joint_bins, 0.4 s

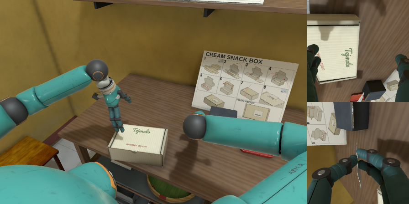R joints 79 70 -83 121 -153 66 93, 556 -231 143, 77 -5 -63, -63 4 -77, 0, tips 0 -7 144, 12 4 146, -12 5 146. L joints 72 38 -45 93 66 -92 -118, 537 70 154, 23 -19 -95, 97 5 23, 126, tips 0 75 145, 12 -74 147, -12 -74 147. Torso joints 478. Base. Camera -38 -223 676, 77 22 -59, 25 -97 -4

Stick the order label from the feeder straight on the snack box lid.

138 92 129 143 138 166 138 0 128 128 128 128 128 128 128 128 128 128 128 128 128 128 128 128 255 128 128 128 128 128 128 128 128 128 128 128 128 128
